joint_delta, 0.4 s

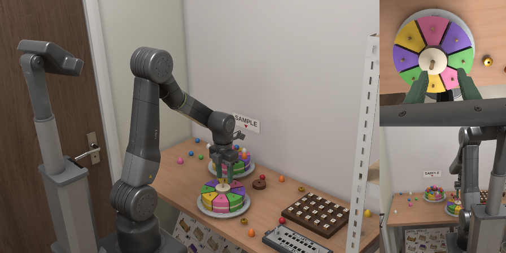R joints -6 25 105 0 50 6, 445 -28 132, 1 0 -100, 0 -100 0, 46. Torso joints 493. Base. Camera -555 -1050 999, 58 70 -41, 75 -66 -7

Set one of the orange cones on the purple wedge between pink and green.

R631502519501483369492
